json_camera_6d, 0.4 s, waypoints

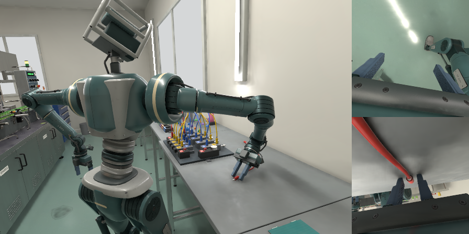R 279 266 859, -56 78 -28, 59 15 -79, 29. L -526 335 1101, 7 97 22, 88 4 -47, 110. Base. Camera 1332, -6 -97 -22
{"right": {"position": [0.279, 0.266, 0.859], "rotation": [0.577, 0.606, 0.547, 0.595, 0.147, -0.790], "gripper": 0.029}, "left": {"position": [-0.526, 0.335, 1.101], "rotation": [0.470, -0.223, 0.854, 0.880, 0.040, -0.473], "gripper": 0.110}, "base": [0.000, 0.000, 0.000]}

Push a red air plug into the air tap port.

{"right": {"position": [0.277, 0.269, 0.858], "rotation": [0.576, 0.608, 0.547, 0.594, 0.148, -0.790], "gripper": 0.000}, "left": {"position": [-0.526, 0.335, 1.100], "rotation": [0.470, -0.223, 0.854, 0.880, 0.040, -0.473], "gripper": 0.110}, "base": [0.000, 0.000, 0.000]}
